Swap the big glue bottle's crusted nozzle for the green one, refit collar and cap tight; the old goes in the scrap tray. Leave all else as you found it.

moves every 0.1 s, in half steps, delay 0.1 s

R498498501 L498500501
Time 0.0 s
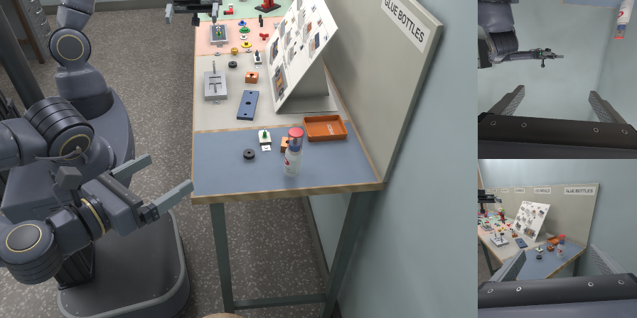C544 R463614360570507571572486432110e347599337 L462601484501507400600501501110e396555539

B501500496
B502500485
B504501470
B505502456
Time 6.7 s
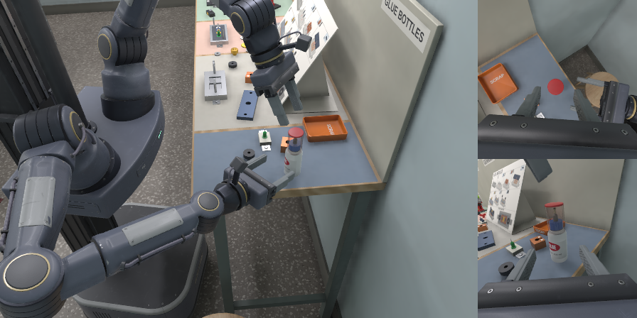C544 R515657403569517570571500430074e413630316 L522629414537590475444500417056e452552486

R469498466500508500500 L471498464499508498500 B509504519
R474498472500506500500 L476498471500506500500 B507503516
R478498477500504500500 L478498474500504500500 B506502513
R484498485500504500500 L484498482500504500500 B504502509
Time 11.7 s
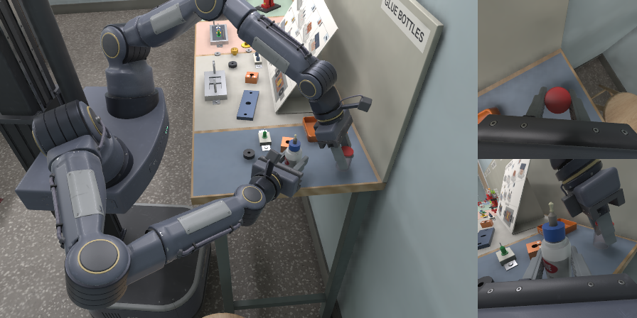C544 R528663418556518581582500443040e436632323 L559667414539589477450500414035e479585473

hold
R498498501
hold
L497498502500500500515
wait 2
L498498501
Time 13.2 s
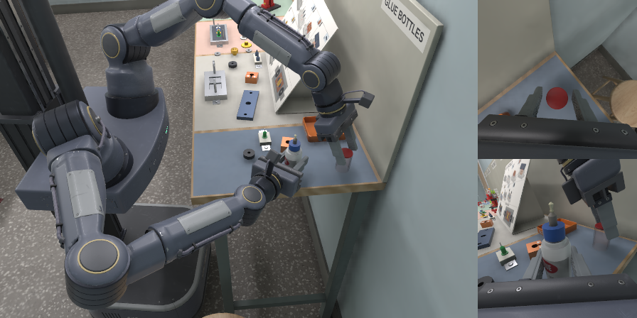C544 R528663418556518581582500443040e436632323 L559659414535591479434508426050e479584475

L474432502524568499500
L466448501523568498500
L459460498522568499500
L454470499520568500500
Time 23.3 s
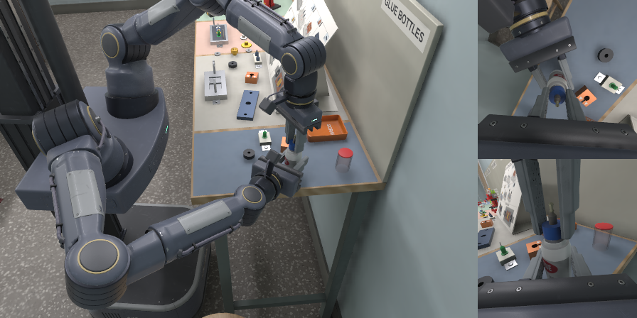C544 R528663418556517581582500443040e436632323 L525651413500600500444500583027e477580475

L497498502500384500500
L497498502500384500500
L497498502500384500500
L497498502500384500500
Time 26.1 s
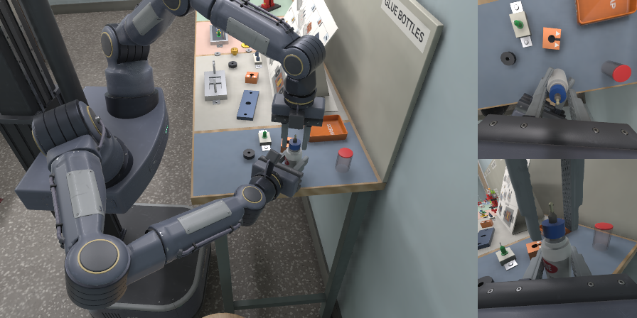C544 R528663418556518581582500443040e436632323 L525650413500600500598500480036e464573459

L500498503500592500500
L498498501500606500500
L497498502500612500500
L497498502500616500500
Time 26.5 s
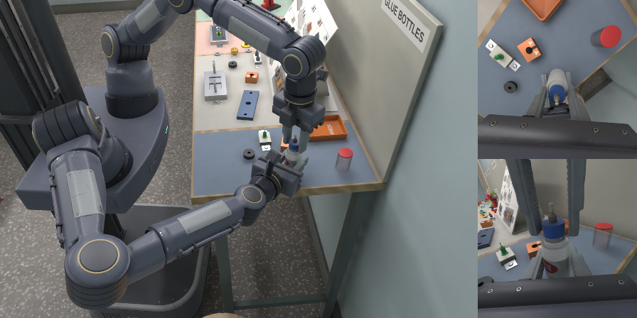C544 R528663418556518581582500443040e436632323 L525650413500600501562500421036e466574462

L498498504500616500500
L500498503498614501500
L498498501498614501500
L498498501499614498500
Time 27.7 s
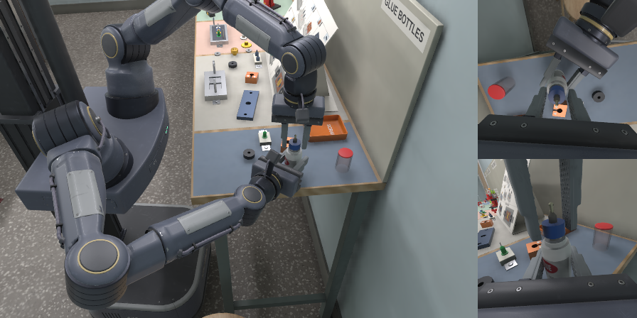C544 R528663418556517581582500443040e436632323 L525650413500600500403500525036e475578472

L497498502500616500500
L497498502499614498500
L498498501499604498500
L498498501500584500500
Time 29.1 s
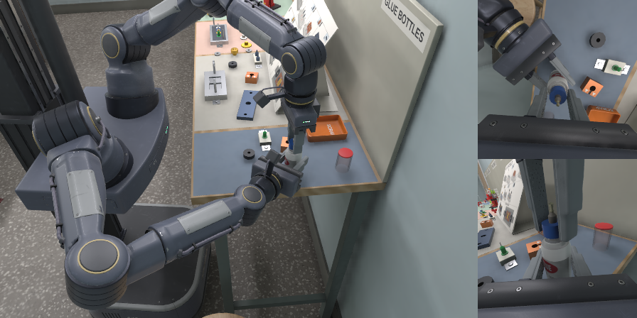C544 R528663418556517581582500443040e436632323 L525650413500600500481500598033e478581475

L497498502500494500500
L497498502500466500493
L498496501499434498504
L498496501499408498500
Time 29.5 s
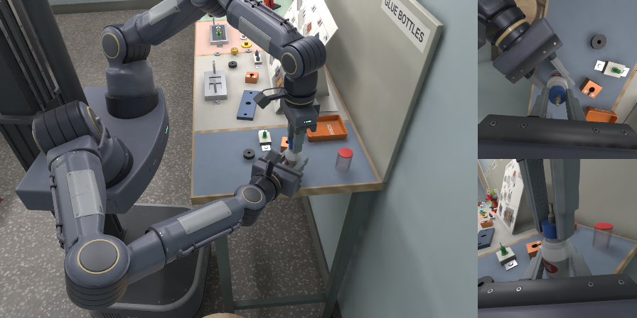C544 R528663418556517581582500443040e436632323 L525650413500600501472499596027e478581475

L498496501500394500500
L498496501500386500500e494496492
L498496501500386500500
L497496502500384500500
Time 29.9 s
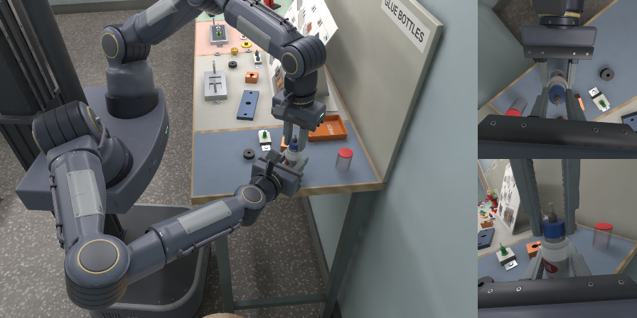C544 R528663418556517581582500443040e436632323 L525650413500600500415500553027e476579473

L497496502500384500500
L497496502499386498500
L497496502500384500500
L497494502498384501500
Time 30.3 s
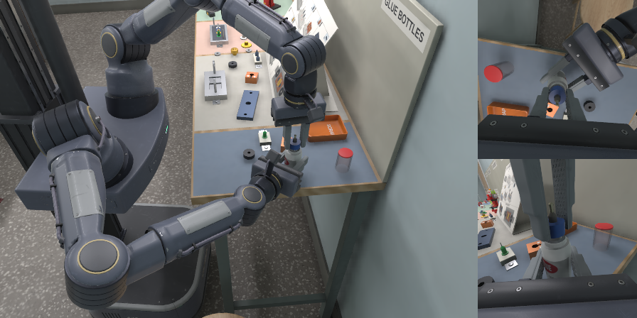C544 R528663418556517581582500443040e436632323 L525650413500600500404500474027e473577471

L498494501498384501500
L497494502500382500500
L498494501500384500500
L497494502500384500500
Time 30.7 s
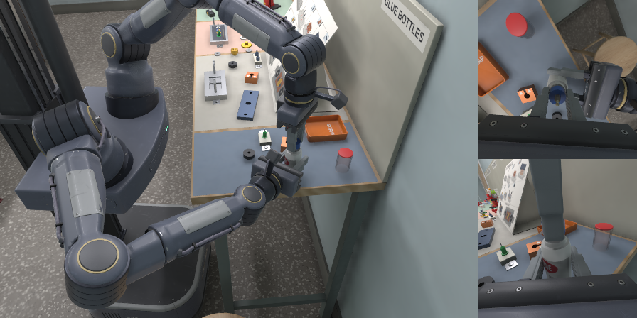C544 R528662418556517581582500443040e436632323 L525650413500600500454500411027e470575468

L497494502500384500500
L497494502500384500500
L498494501500382500500
L498494501500384500500
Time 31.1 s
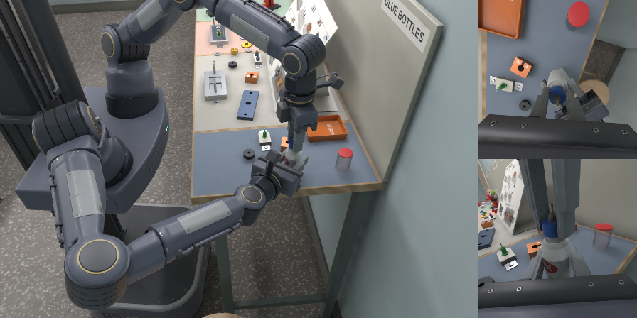C544 R528662418556517581582500443040e436632323 L525650413500600501534500406027e467574464

L497494502499386498500
L497494502499398498500
L497494502500414500500
L498498504500448500500
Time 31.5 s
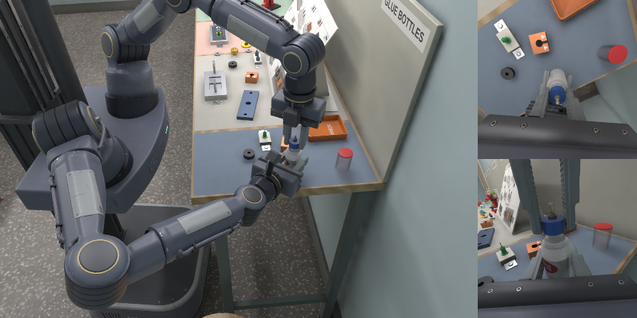C544 R528663418556517581582500443040e436633323 L525649413500600500591500459027e464573461

L498500504500480500500
hold
hold
hold
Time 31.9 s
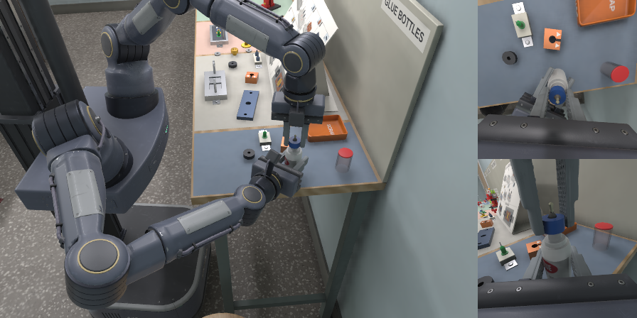C544 R528663418556518581582500443040e436632323 L525649413500600500598500481027e464573460

hold
L498488501
L498472501
L498450501
L492440503500506500500
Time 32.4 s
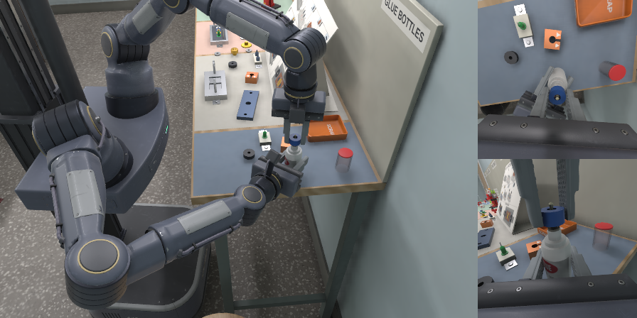C544 R528663418556518581582500443040e436632323 L525645413500600500598500481027e463572460

L465452514500528500500
L437472523500554500500
L419494529500570500500
L416508531500574500500
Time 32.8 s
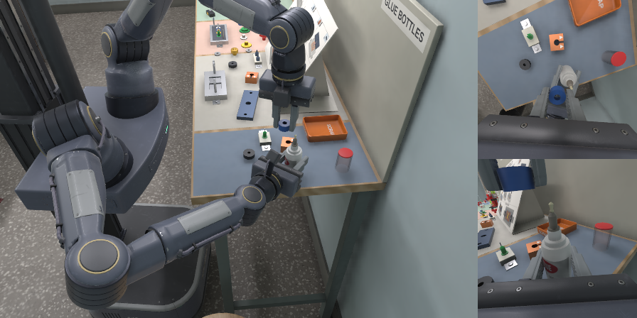C544 R528663418556517581582500443040e436632323 L517637416500600500590500457027e458565464

L410516530501576502500
L410516530501576502500
L414518529500576500500e478470554
L419524529498574501500e483476550
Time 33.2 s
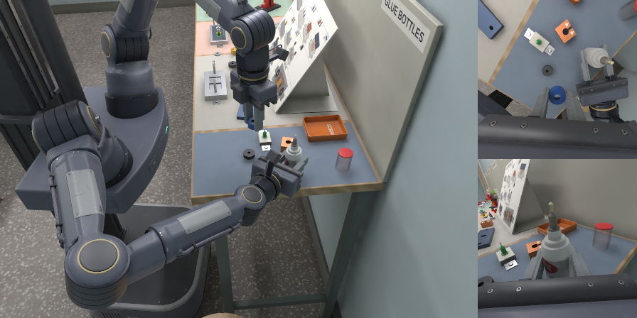C544 R528663418556517581582500443040e436632323 L501640421500600500559500420027e450554475

L426544528500574503500e492486536
L438564524501572502500e506498518
L459590516500564500500
L479602508500552500500
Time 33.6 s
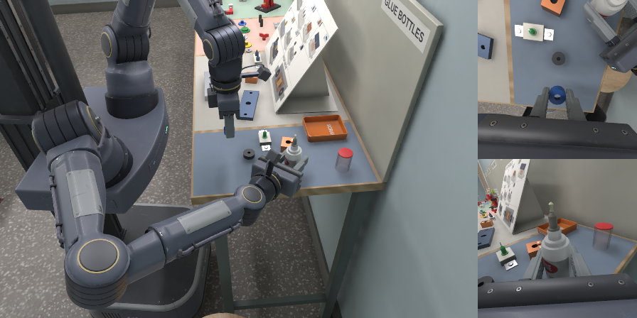C544 R528663418556517581582500443040e436632323 L484651427500600500504500400027e448551483

L492594503500538500500
L497576502500526500500
L498548501500514500500
L498528501
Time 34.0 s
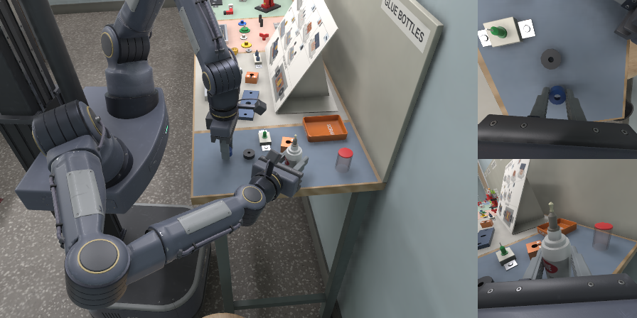C544 R528663418556518581582500443040e436632323 L483670427500600501479501402027e456556478

L500510503
hold
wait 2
L498500501499500498510
L498500501499500498509
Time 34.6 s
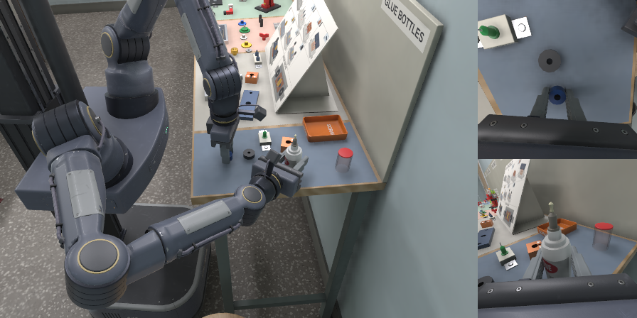C544 R528663418556517581582500443040e436632323 L483672427500600501478501402027e457558476

hold
hold
hold
hold
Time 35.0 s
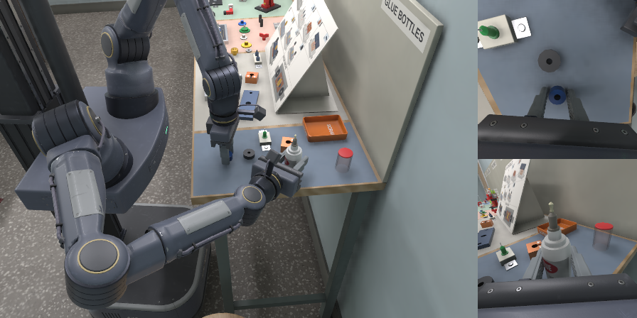C544 R528663418556517581582500443040e436632323 L483672427500600500478500402033e457558476

L498484501
L498460501498504497500
L500430500494508492500
L502406499492512489500
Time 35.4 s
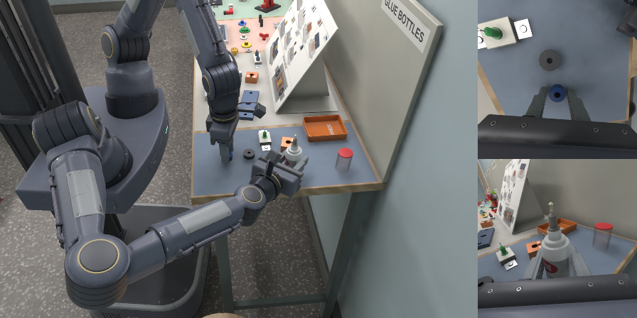C544 R528663418556517581582500443040e436632323 L483669427501600500477500403036e456556478

L510394497492514486500
L526390491491518484500
L551408484490520480500
L578436477490520477500
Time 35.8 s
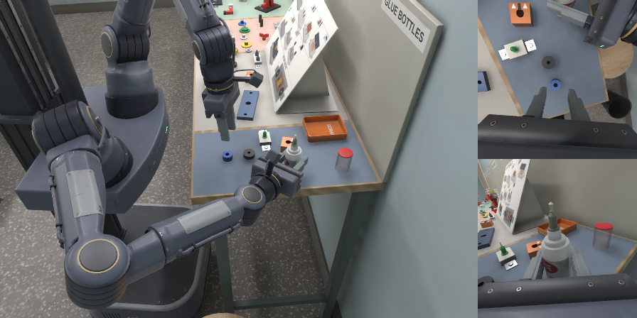C544 R528663418556517581582500443040e436632323 L485651426509599494469497405036e447549488

L599454468489522476500
L606470465489522476500
L609478465489522476500
L606480465491522474500
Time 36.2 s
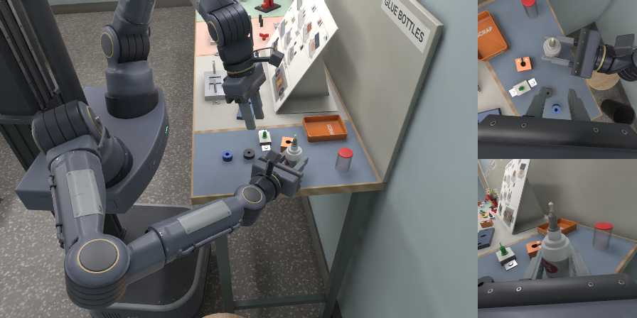C544 R528663418556518581582500443040e436632323 L505638419524595483452497412036e450550489

L594502469492520479500
L563540480494514485500
L531560492496506491500
L510552497
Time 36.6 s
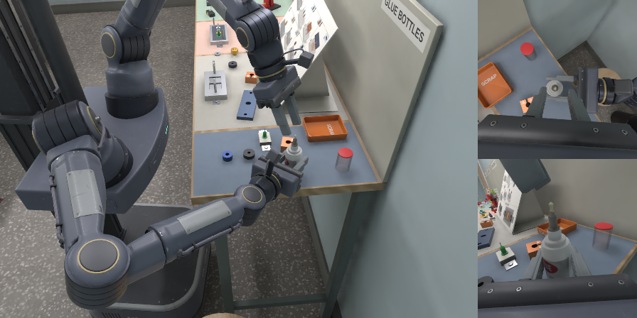C544 R528663418556518581582500443040e436632323 L524639413534590474440499420036e459556486

L500532500
L497514502
hold
hold
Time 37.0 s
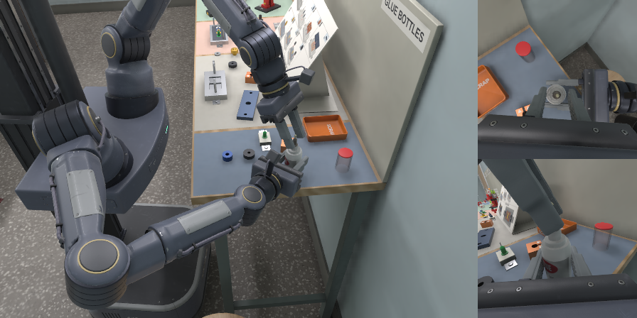C544 R528663418556517581582500443040e436632323 L525647412536589473440500420036e461559483

hold
L498498501500500500472
hold
hold
L497498502
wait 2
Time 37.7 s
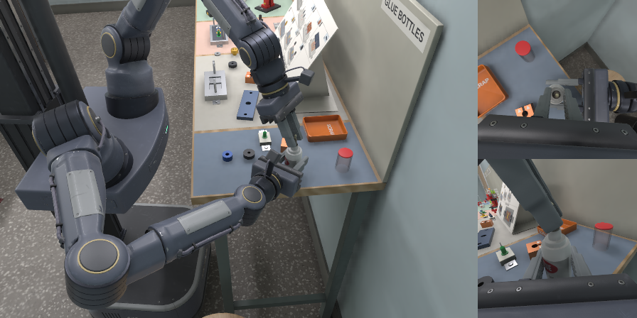C544 R528663418556518581582500443040e436632323 L525647412536589473440500420020e461559483

hold
hold
L498492501500500500497
L498480501
L504468512500496500500
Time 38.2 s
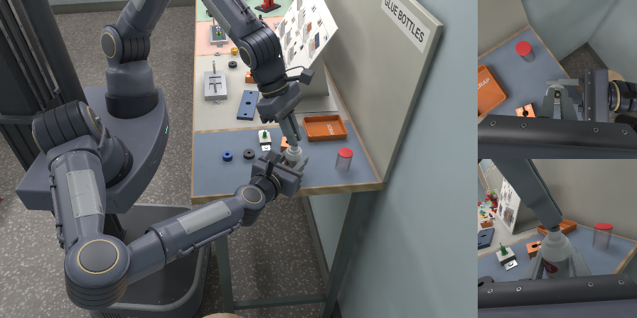C544 R528663418556517581582500443040e436633323 L525647412536589473440500420009e461559483

L516462531500488500500
L531472554500478500500
L541496572499470498500
L545514579499466498500
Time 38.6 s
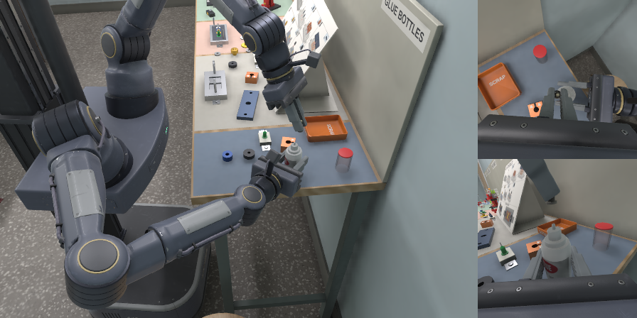C544 R528663418556518581582500443040e436632323 L530640420538589477449500414009e459557486

L548520584500464500500
L547524582500464500500
L546530581500464500500
L541542574500466500500
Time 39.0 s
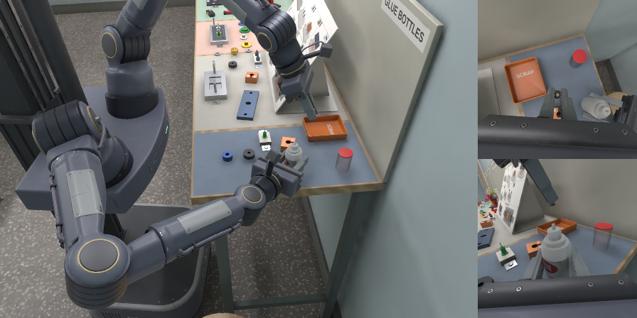C544 R528663418556518581582500443040e436632323 L540645436543589488473500404009e460557488

L537558565500472500500
L526568548502480499500e530528487
L513560528500488497500
L504540512
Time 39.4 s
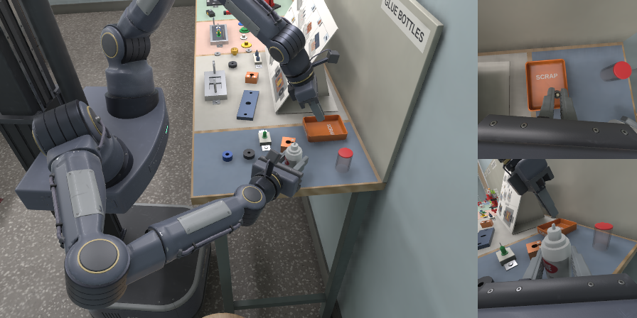C544 R528663418556518581582500443040e436632323 L547658448545589496491500400009e465561486

L498518504
L497502502500500500500
hold
hold
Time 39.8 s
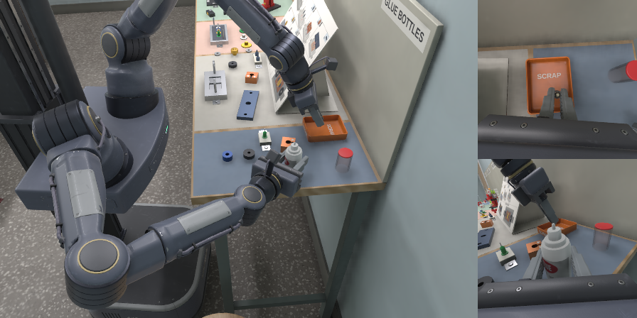C544 R528663418556517581582500443040e436632323 L547662449545589496492500400009e466563484

hold
L500518500
L500538500
L498542501
L498528504
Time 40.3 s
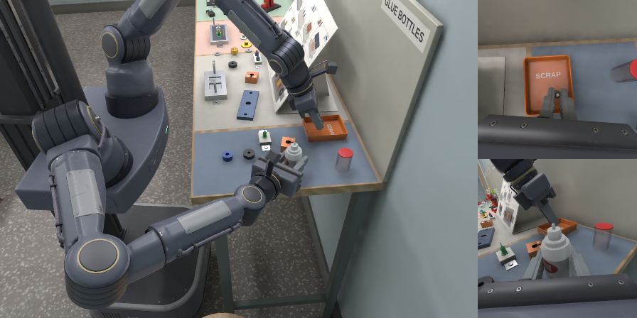C544 R528663418556518581582500443040e436632323 L548665448545589496492500400009e468565483

L497514502
hold
hold
hold
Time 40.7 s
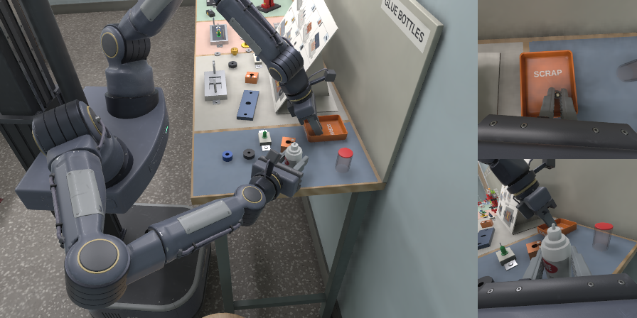C544 R528663418556518581582500443040e436632323 L548669449545589496492500400009e469567481

L498498501500500500519
hold
hold
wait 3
L497488502
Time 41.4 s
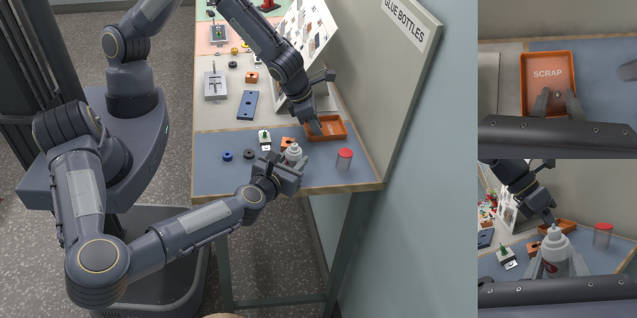C544 R528663418556518581582500443040e436632323 L548669449545589497492500400028e469567481

L495466504
L488442504500502500500
L477422502500504500500
L453428498500512503500
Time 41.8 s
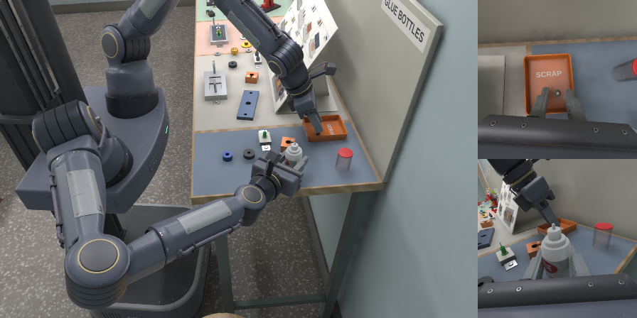C544 R528663418556518581582500443040e436632323 L547663449545589496492500400028e466563484

L425452494501524504500
L404480489501532504500
L399494486501534504500
L398500484502534506500
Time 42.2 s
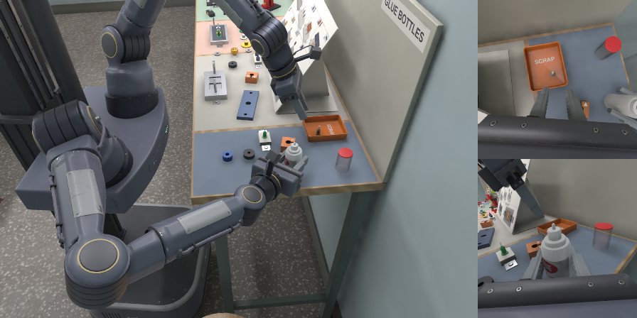C544 R528663418556517581582500443040e436632323 L533653447542590490477500403028e457554492

L396506485502534506500
L412514489501528504500
L442524493501518504500
L470524497500510503500
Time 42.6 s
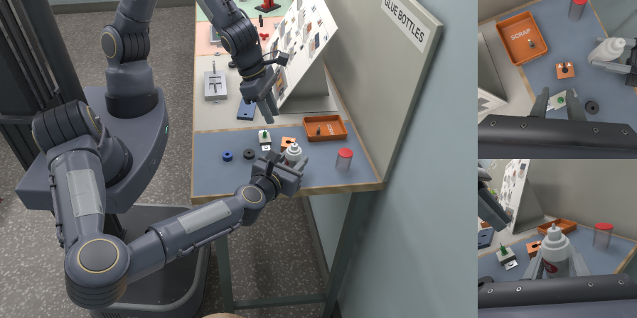C544 R528663418556518581582500443040e436632323 L513654444536591482455500411028e450549497

hold
L497502502
hold
hold
L498522501
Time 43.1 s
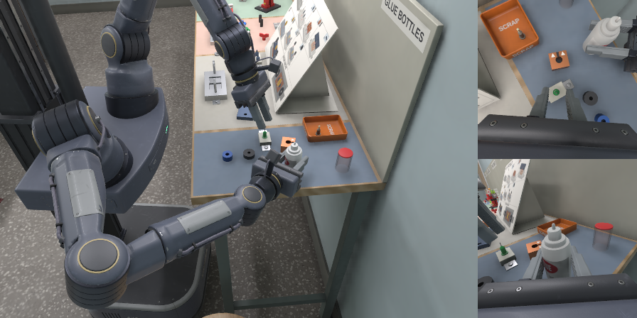C544 R528663418556518581582500443040e436632323 L509658444534592480451500413028e450550497

L498542501
L498546501
L498536501
L498522501
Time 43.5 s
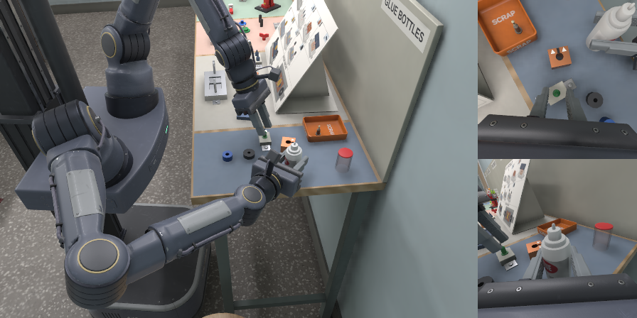C544 R528663418556518581582500443040e436632323 L509664444534592481451500413028e453552493

hold
hold
hold
L498498501500500500480
hold
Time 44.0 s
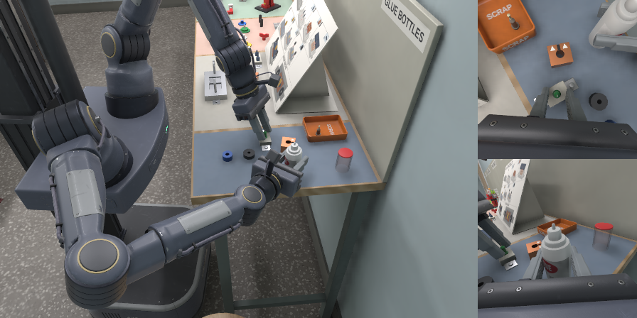C544 R528663418556517581582500443040e436632323 L509667444534592480451500413028e454553491

hold
hold
L498498501
hold
L498492501500500500497
